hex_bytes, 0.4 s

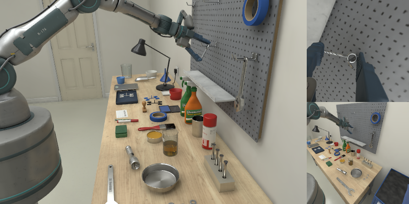R 264 151 1166, 90 40 18, 34 -89 30, 82. Camera 644, -1 37 93, 100 3 0

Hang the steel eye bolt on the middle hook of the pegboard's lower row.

8018077E5800800800000
